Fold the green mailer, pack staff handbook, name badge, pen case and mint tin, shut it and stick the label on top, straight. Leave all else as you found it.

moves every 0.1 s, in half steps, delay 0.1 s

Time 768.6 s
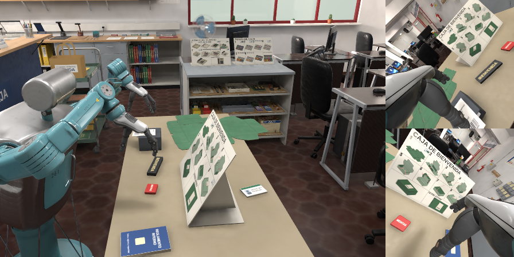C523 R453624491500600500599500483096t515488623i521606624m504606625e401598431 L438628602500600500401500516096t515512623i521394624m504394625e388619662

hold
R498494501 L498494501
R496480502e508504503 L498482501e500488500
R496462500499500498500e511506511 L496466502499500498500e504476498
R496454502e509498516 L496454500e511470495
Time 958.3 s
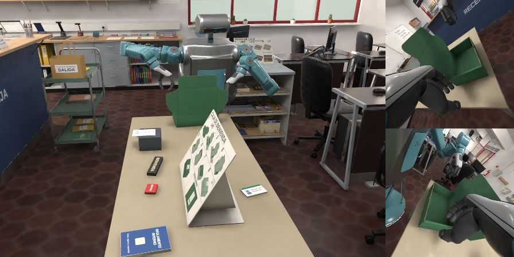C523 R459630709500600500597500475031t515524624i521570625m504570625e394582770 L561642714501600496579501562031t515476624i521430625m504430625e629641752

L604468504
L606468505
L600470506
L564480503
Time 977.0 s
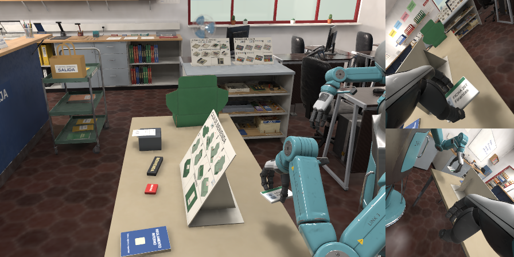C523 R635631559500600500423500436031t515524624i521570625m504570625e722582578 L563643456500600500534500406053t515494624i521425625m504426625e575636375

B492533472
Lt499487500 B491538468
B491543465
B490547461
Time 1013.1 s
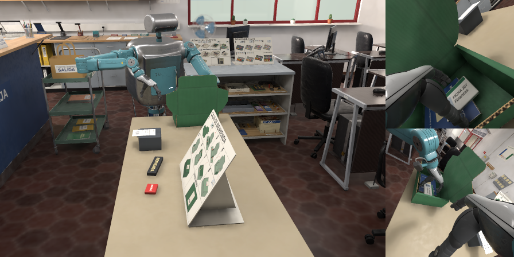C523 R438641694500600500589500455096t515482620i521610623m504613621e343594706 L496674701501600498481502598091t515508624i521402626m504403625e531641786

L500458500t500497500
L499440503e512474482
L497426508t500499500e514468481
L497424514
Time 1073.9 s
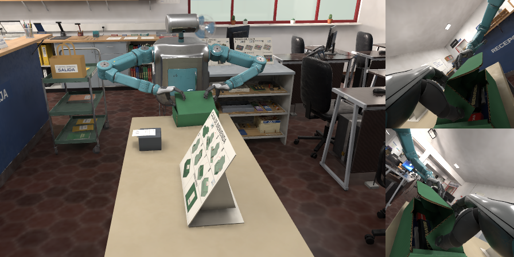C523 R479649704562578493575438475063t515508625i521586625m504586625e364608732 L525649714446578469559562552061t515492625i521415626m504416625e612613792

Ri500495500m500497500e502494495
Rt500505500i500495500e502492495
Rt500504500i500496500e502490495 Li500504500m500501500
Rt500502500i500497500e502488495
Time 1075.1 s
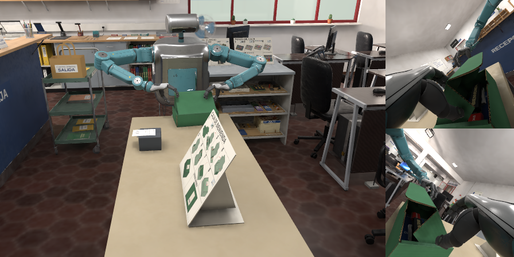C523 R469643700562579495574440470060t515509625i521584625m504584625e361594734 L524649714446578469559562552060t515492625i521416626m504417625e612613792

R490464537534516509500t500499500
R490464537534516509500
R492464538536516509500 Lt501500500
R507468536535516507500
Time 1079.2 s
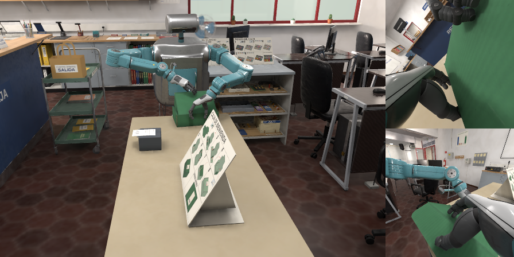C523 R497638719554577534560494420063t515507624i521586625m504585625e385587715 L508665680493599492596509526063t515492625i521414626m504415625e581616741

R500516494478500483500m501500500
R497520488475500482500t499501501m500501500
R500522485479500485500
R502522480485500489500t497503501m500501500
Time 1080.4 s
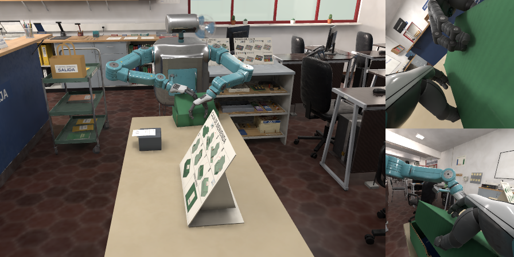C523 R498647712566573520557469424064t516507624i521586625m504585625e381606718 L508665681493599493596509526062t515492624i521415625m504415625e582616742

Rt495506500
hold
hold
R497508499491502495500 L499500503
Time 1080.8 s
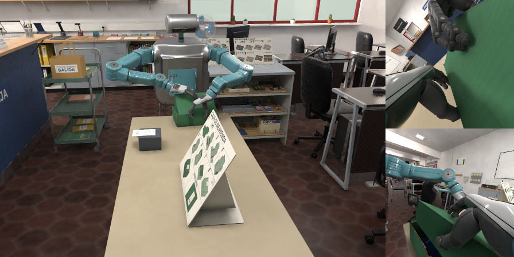C523 R498647712566573520557469424063t515508624i521586625m504585625e381607718 L508665681493599493596509526063t515493625i521415625m504415625e582616742

R494520507485502489500 Lt502500500i501498501
R491528510479502485500
R492530512479502485500
R487520510494502496500 Lt502500500i501500500
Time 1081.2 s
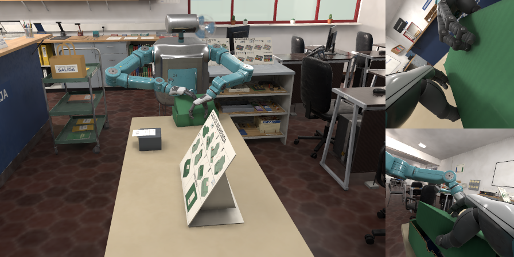C523 R497651714571569512554457428061t515510624i521586625m504586625e378616722 L508665681493599493596509526064t515493625i521413626m504415625e582616742

R478502505513500510500t496502500
R475492502526500520500
R477494503532500524500t496502500m499495500 Lt500500499i501501500
R485498506532500525500t498501500 Lt499500500
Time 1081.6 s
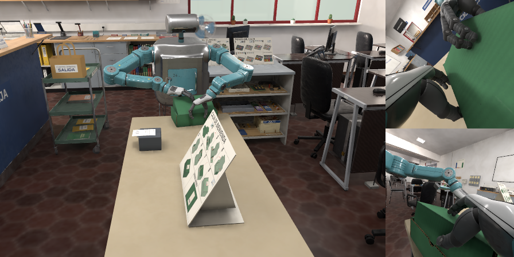C523 R493651716566572519556468424063t512511624i521586625m505591626e376614723 L508665681493599493596509526064t516493625i521413626m504415625e582616742

R494504507532500525500t502498500m498491499e529414466 Li500502500
R499512507528500525500t504497500m499492499
R500522511519500525500m499492499 L501498497
R502528514505500526500m499493500 L510478487502496499500i499500500
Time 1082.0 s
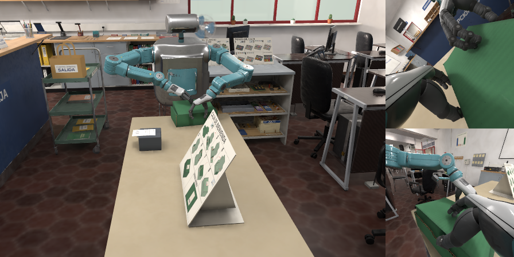C523 R491653718554577534559494420062t514509625i521586625m504586625e380597717 L508666681493599493596509526063t516493625i522414626m504415625e582616742

R504530516490500528500t501499500 L523450473506492498500
R505522511485500521500 L541434478510490498500
R502510506m500499500 L556430498512490497500
R499490503m500501501 L568438521509490496500
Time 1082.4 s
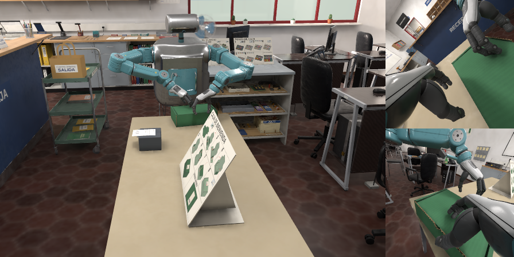C523 R492657720541586529559499420060t515508625i521586625m504582625e389593713 L514655678494600497595506532063t516493625i521414626m504415625e582611741

R501468502m500501501 L573452539509490496500e553466538
R502448499m500503501 L575466549512490497500e557472548
R502444499m500503500 L575476555512490497500e556480555
R500462500 L574482558512490497500e553486560
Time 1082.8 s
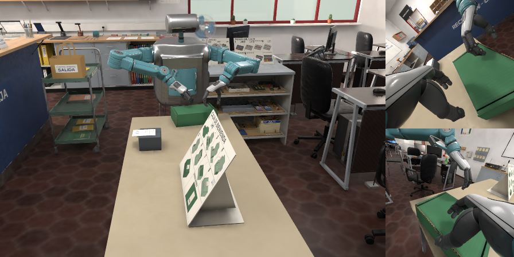C523 R491650720540587529559500420062t515508625i521586625m504584626e389588713 L529646687497600504592502539063t515493625i521414626m504415625e593604748

R500482500 L574484558512490497500e548486562
L553490543
L523496519504498498500
hold
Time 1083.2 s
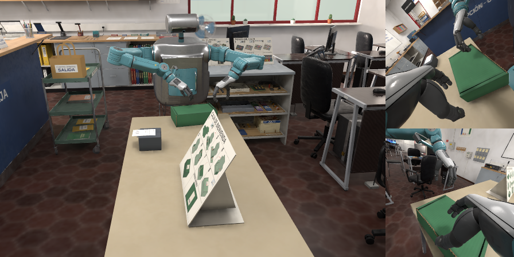C523 R492647720540587529559500420063t515508625i521586625m504585625e388584714 L542643697498600509590498544063t515493625i521414626m504415625e602602760

hold
hold
R463494485494492507500t500504500i500496500m500496500
R422488470486484513500t500509500i500491500m500490500e442438544
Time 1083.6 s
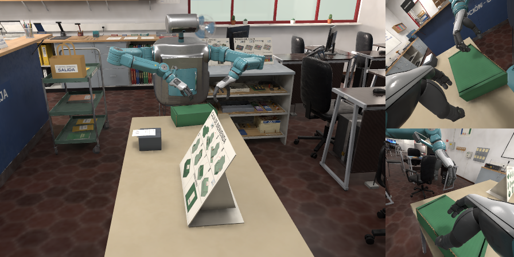C523 R491647720540587530560500420062t515508625i521585625m504585625e388584714 L542643697498599510590497544063t515493625i521414626m504415625e603602760

R403484465482480514500t500512500i500488500m500488500e429438558 Le500504500
R405486464483480516500t500511500i500488500m500488500e426466561 L493500503
R406486463483478516500t500508500i500495500m500495500e429488563 L462510518498502501500
R405488464483478516500t500503500i500496500m500497500e423516565 L428520535495506498500
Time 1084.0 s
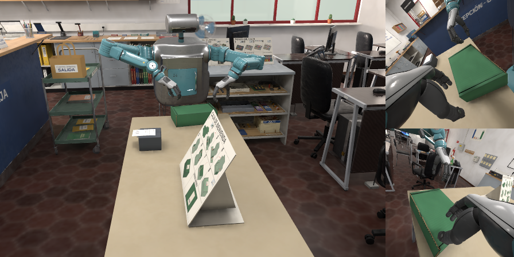C523 R471644712527594523570497429037t515520625i521572625m504572626e375574725 L541643697498599510590497544063t515493625i521414626m504415625e602602760

R405488464483478516500t500499500i500499500e427540563 L408524545490512498500
R404488467483478516500t500505499i500494499m500496499e438546563 L403524547488516497500
R404488467483478516500t500502500i500499500m500499500e448542561 L405526547485518495500
R405488464481478517500t500506499i500497499m500498499 L407526548485518495500
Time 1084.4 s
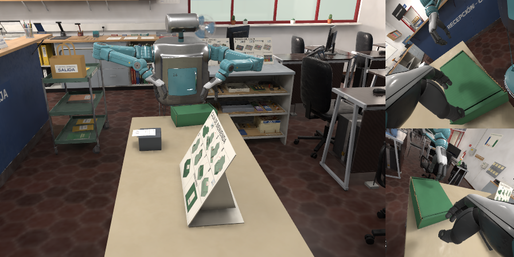C523 R450642705514598514581497441030t515524624i521568625m504569625e360580738 L522648706501600503593498536063t515493625i521414626m504415625e600604758

R405488464481478517500t500499500i500502500m500501500 L410520553485518495500e472510464
R403486465483480516500t500499500 L413516562483518496500e468508466
R403488465488486512500 L425512575483518496500e468510470
R410488466492490508500 L435514582486518497500
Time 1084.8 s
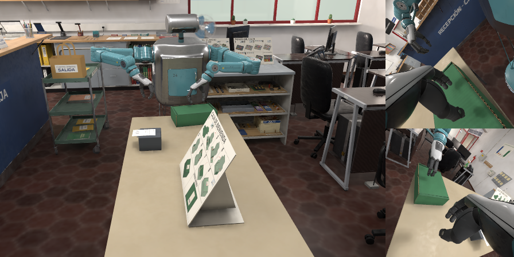C523 R429639697502600503589499454030t515524624i521569625m504569625e352587750 L504652718504599490597498524063t515493625i521414626m504415625e594606750

R443494478 L447532574488518497500
R479498491499498503500 L459552558488516497500
L480560535
L494554511497504499500
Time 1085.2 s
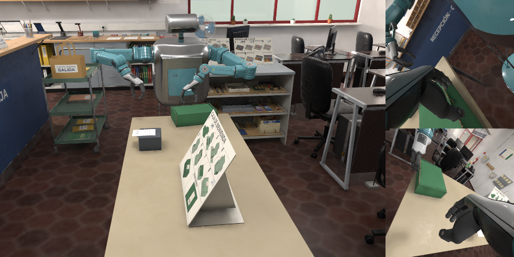C523 R419638693500600500590500456030t515524624i521569625m504569625e349589755 L494660732505598480599497513063t516493625i521414626m504415625e588613746

L502534490
L506512478
L509502470
L509500466
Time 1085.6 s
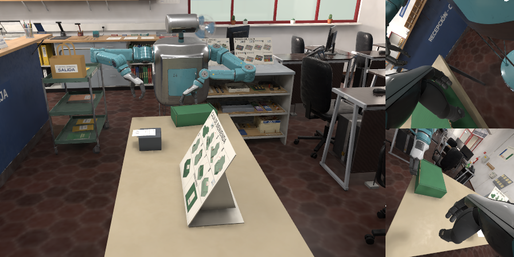C523 R419638693500600500590500456030t515524624i521569625m504569625e350589755 L494666729505598480599497512063t515493625i521414626m504415625e587617747

L510500463
L510500461
L510500461
L510500461t499499500e503484497
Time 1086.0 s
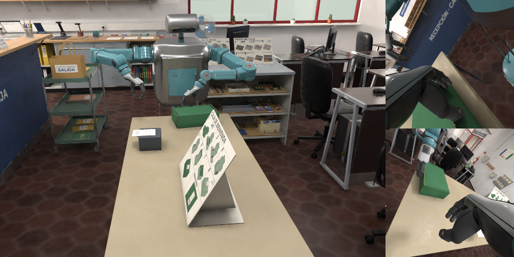C523 R419638693500600500590500456030t515524624i521569625m504569625e350589755 L496666722505598480599497512063t516493625i521414626m504415625e588615747

L512500462m500499500
L509500466t498499499
L506498478
L503492492
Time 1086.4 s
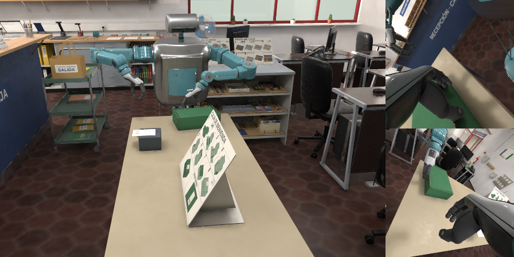C523 R419638693500600500590500456030t515524624i521569625m504569625e350589755 L498666714505598480599497512062t515492624i521414626m504414625e588613746

L507462512t499501500
R500500500 L519430525500498500500
L541420520503492501500
L563430506508486503500t501500500
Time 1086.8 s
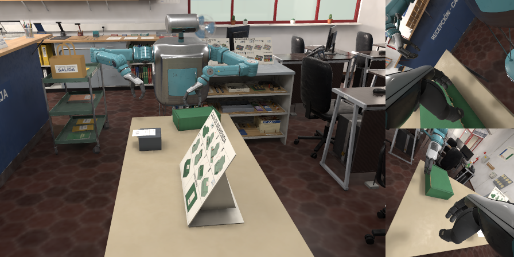C523 R419638693500600500590500456030t515524624i521569625m504569625e350589755 L501656717505598480599497513063t514492624i521414626m504414625e590608747

L583452496513478505500
L595468493516472508500
L600478490518470507500
L600482490518470507500
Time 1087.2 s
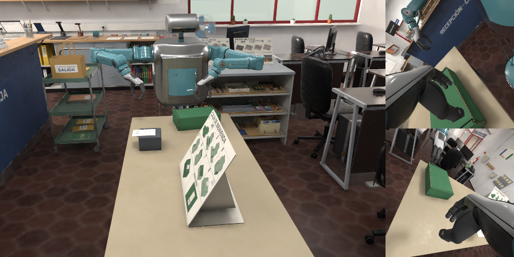C523 R419638693500600500590500456030t515524624i521569625m504569625e350589755 L519647717503599490596500529063t515492624i521414626m504414625e602602759

L600484490518470506500e536480570
L594484491518470506500
L560488492510480504500
L523496497
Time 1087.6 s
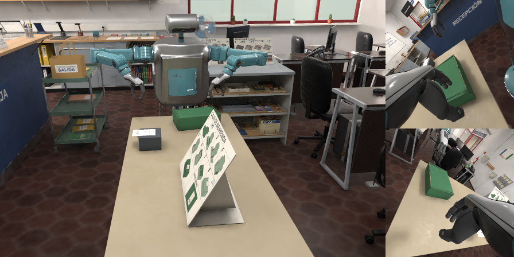C523 R419638693500600500590500456030t515524624i521569625m504569625e350589755 L538643715499600503587500549063t515492624i521414626m504414625e610599774

hold
hold
hold
hold
B500499501
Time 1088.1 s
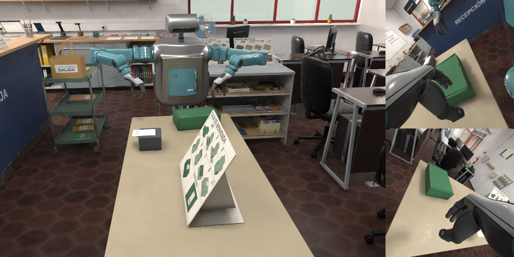C523 R419638693500600500590500456030t515524624i521569625m504569625e350589755 L539643715499600503587500550063t515492624i521414626m504414625e610598776

B501496508
B503490520
B505482535
B507475548
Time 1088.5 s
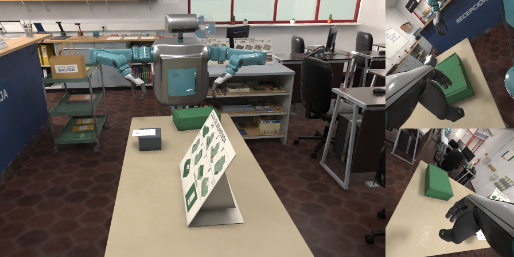C523 R422638690500600500592500460030t515524624i521569625m504569625e349589751 L541643717499600503585500553063t515492624i521414626m504414625e609598779

B508470559
B510467567
B511465571
B511465572
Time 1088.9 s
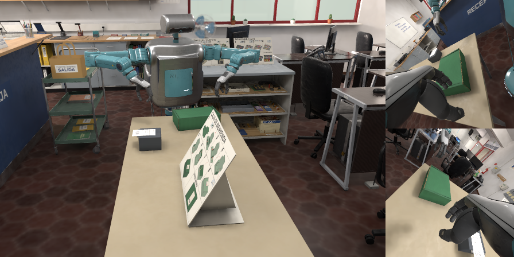C523 R433638676500600500597500478030t515524624i521569625m504569625e350589724 L545643724498600502573500568063t515492624i521414626m504414625e602598796

B511466570
B510468565
B508472556
B506477545
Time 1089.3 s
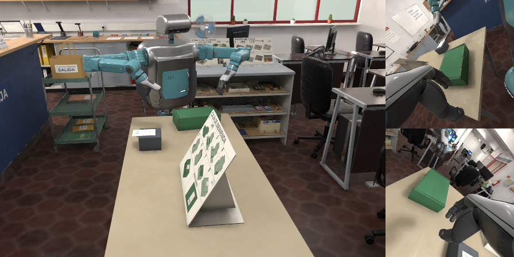C523 R449638662500600500600500498030t515524624i521569625m504569625e358589692 L548643732498600502558500582063t515492624i521414626m504414625e589598816

B505484532
B503491518
hold
hold
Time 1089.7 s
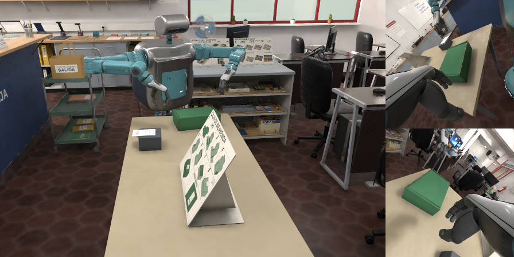C523 R456638657500600500600500507030t515524624i521569625m504569625e365589677 L549643736498600502551499586063t515492624i521414626m504414625e581598824

hold
hold
hold
hold
hold
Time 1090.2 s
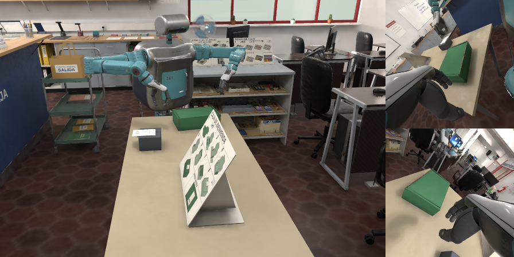C523 R456638658500600500600500506030t515524624i521569625m504569625e365589677 L549643736498600502551499586063t515492624i521414626m504414625e581598824

Re500512500 Le499500498
hold
Re500516500 Le499500498
hold
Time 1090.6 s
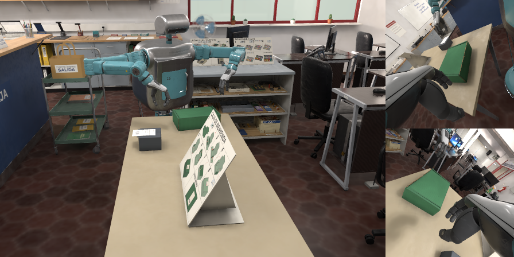C523 R456638658500600500600500507030t515524624i521569625m504569625e365591677 L549643736498600502551499586063t515492624i521414626m504414625e581598824

Re500514500
hold
Re502514499 Le498504501
hold
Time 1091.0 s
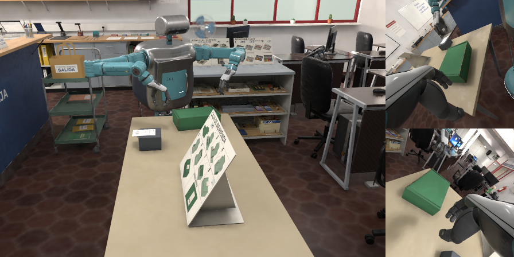C523 R456638658500600500600500506030t515524624i521569625m504569625e365593677 L549643736498600502551499586063t515492624i521414626m504414625e581599824

Re502516499
Le501494502
Re503512501
Re503522501
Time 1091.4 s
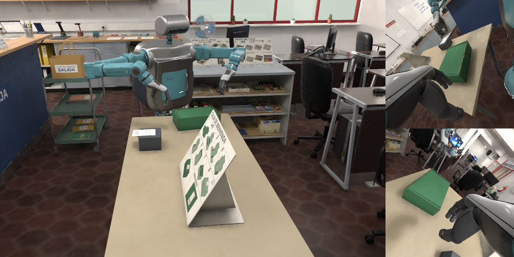C523 R456638657500600500600500506030t515524624i521569625m504569625e365595677 L549643735498600502551499586063t515492624i521414626m504414625e581599824

hold
Re502518499
Re504520498
Re506528500
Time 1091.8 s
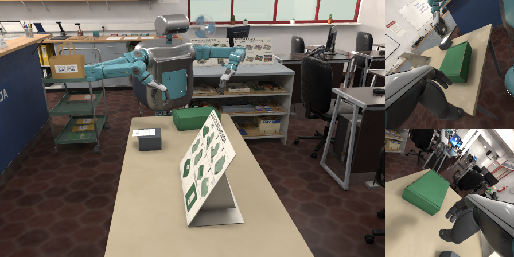C523 R456638658500600500600500506030t515524624i521569625m504569625e365599677 L549643736498600502551499586063t515492624i521414626m504414625e581598824

Re506528500
Re508532499
Re511540500
Re515544500
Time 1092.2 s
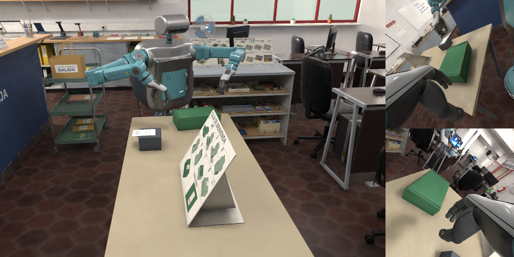C523 R456638658500600500600500506030t515524624i521569625m504569625e366605676 L549643736498600502551499586063t515492624i521414626m504414625e581599824

Re520552500
Re526560500
R490500487498500494500e509550511
R467500462496500480500e473526533
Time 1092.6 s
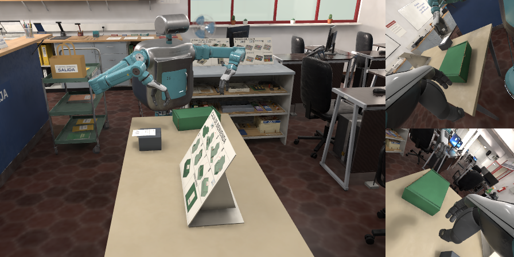C523 R456638658501600500600499506030t515524624i521569625m504570625e370616677 L549643736498600502551499586063t515492624i521414626m504414625e581598824

R445500441496500469500e455522547
R436500431494502466500e468540548
R437502429494502466500
R436502431494502466500
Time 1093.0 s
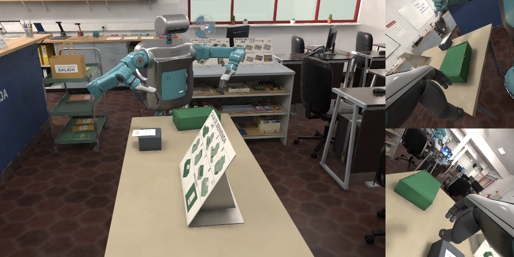C523 R445638645522597497597478506030t515524624i521569625m504570625e364623685 L549643736498600502551500586063t515492624i521414626m504414625e581598824

R436502431494502466500
R436502431494502466500
R438504431494502466500
R438504431494502466500
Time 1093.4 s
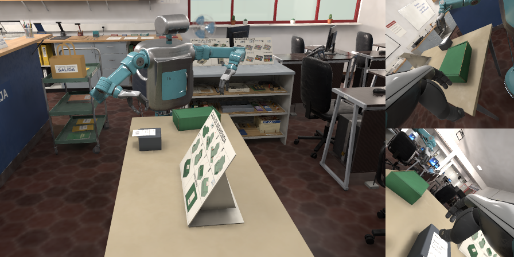C523 R432638631546588493589454506030t515524624i521569625m504570625e366633690 L549643736498600502551500586063t515492624i521414626m504414625e581598824

R438504431494502470500
R439504428494502476500
R450504438496500484500
R474500465
